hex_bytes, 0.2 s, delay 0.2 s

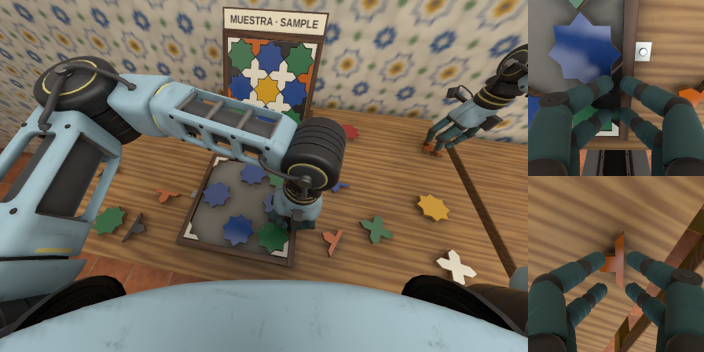R 536 397 377, 0 100 0, 97 0 23, 19, tips 19 -18 131, 19 18 131, -19 18 131, -19 -17 131. L 59 385 135, 0 100 0, 98 0 -18, 5, tips 19 11 130, 19 -10 131, -19 -11 131, -19 10 131. Base. Head 0 57. Camera 440, 0 84 54, 100 0 0

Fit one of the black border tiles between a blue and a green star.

80B8268748017FF7F3D3880080080080080080080080080080080080080D8008408017FD7E2FFF800800800800800800800800800800800800800800800800800
